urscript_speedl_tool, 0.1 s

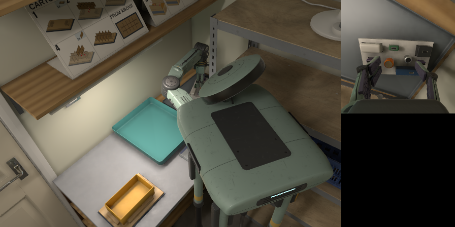R 97 1219 1468, 0 100 1, 29 0 96, 84. Base. Camera 1300, -6 71 70, 100 9 0

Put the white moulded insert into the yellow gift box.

speedl(in_tool([0.000, 0.000, 0.050, 0.00, 0.00, 0.00]), a=5)
rq_move(77)
set_base([0.000, 0.000, 0.00])
